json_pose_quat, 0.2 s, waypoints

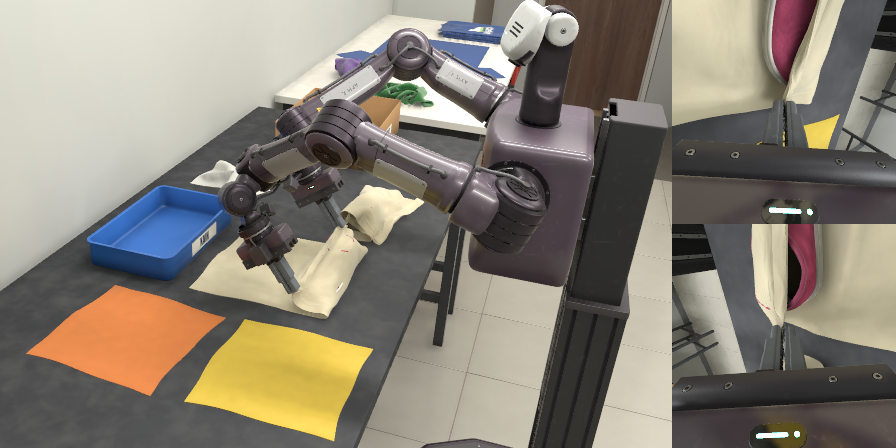R 449 -125 80, -57 0 -82, 82 0 -57, 2. L 470 122 50, -57 0 -82, -82 0 57, 2. Base. Camera 45 1334 845, 24 -86 -45, -95 -30 6
{"right": {"position": [0.449, -0.125, 0.080], "rotation": [0.210, -0.676, -0.674, 0.211], "gripper": 0.002}, "left": {"position": [0.470, 0.122, 0.050], "rotation": [0.212, 0.674, -0.675, -0.211], "gripper": 0.002}, "base": [0.000, 0.000, 0.000]}

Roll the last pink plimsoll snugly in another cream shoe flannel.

{"right": {"position": [0.448, -0.126, 0.079], "rotation": [0.207, -0.677, -0.674, 0.209], "gripper": 0.000}, "left": {"position": [0.470, 0.123, 0.049], "rotation": [0.209, 0.675, -0.677, -0.206], "gripper": 0.000}, "base": [0.000, 0.001, 0.000]}
